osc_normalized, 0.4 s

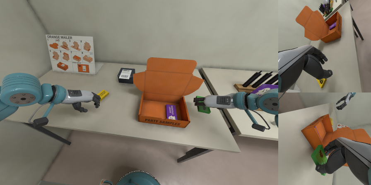R 490 -300 108, 51 -10 -85, 18 98 -1, 47, tips 15 14 124, 21 76 125, 5 76 125. L 407 254 134, 13 9 -99, -63 78 -1, 34, tips 15 -22 124, 21 -72 125, 4 -72 125. Base. Head 5 47. Camera 181 7 501, 68 6 -73, 9 -100 0

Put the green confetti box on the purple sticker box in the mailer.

[-0.075, 0.527, 0.016, 0.000, 0.003, 0.110, 0.34, 0.000, 0.000, 0.000, 0.000, 0.000, 0.000, 0.000, 0.000, 0.000, 0.000, 0.000, 0.000, 0.000, 0.000, 0.000, 0.29, 0.000, 0.000, 0.000, 0.000, 0.000, 0.000, 0.000, 0.000, 0.000, 0.000, 0.000, 0.000, 0.000, 0.000]
